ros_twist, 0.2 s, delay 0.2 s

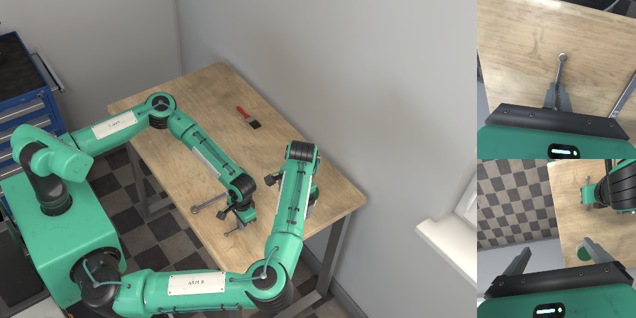R 656 -252 257, 0 0 -100, 0 100 0, 110. L 568 -100 16, -1 0 -100, 0 100 0, 7. Camera 28 -885 1424, 37 55 -74, 83 -55 1

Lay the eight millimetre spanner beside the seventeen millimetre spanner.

right_twist: {linear: {x: 0.000, y: 0.000, z: 0.000}, angular: {x: 0.00, y: 0.00, z: 0.00}}
right_gripper: {position: 0.110}
left_twist: {linear: {x: 0.002, y: 0.001, z: -0.015}, angular: {x: 0.00, y: 0.00, z: 0.00}}
left_gripper: {position: 0.000}
